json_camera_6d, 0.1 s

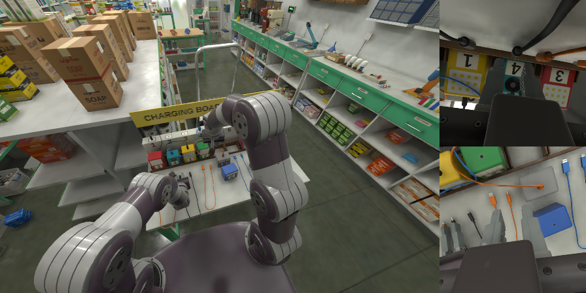R -34 -13 740, -5 37 93, 99 -11 10, 24. L -228 170 836, -28 -29 92, -95 24 -21, 24. Base. Camera 771, 0 -67 -74
{"right": {"position": [-0.034, -0.013, 0.740], "rotation": [-0.137, -0.924, 0.357, 0.989, -0.110, 0.096], "gripper": 0.024}, "left": {"position": [-0.228, 0.170, 0.836], "rotation": [0.159, 0.927, 0.341, -0.948, 0.240, -0.209], "gripper": 0.024}, "base": [0.000, 0.000, 0.000]}

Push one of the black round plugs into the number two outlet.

{"right": {"position": [-0.034, -0.013, 0.740], "rotation": [-0.137, -0.924, 0.357, 0.989, -0.110, 0.096], "gripper": 0.024}, "left": {"position": [-0.228, 0.179, 0.844], "rotation": [0.162, 0.926, 0.342, -0.946, 0.244, -0.213], "gripper": 0.024}, "base": [0.000, 0.000, 0.000]}
